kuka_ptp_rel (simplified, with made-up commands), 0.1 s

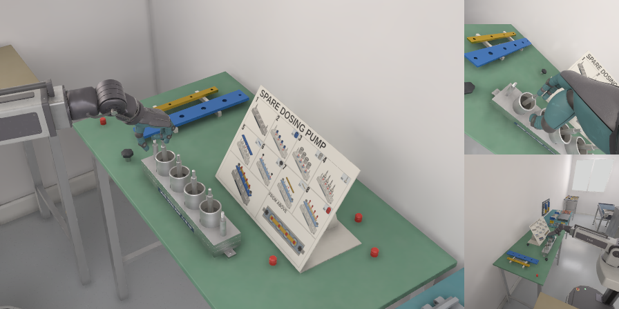R joints 14 92 18 17 -57 -27, 643 -85 164, 2 1 -100, 99 16 2, 42, tips 15 19 122, 24 75 122, 6 76 123, -9 32 78, -18 33 70. Torso joints 695. Base. Camera 159 -1388 1220, 38 68 -63, 87 -49 -1

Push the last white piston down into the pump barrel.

GRIP(41.9)
